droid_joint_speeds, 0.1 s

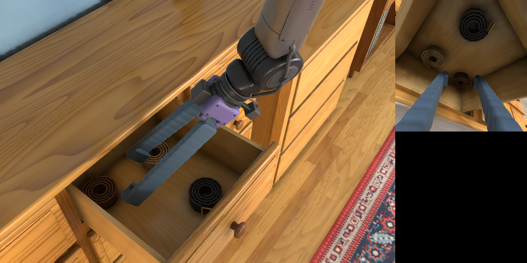R joints 77 46 115 85 37 -150, 434 -629 90, 63 -6 -77, 9 100 0, 89. Torso joints 204. Camera 346 -105 793, -7 -67 -74, -99 11 -1

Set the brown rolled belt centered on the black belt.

[-0.06, 0.06, -0.05, 0.06, -0.02, 0.00, 0.53, 0.000]
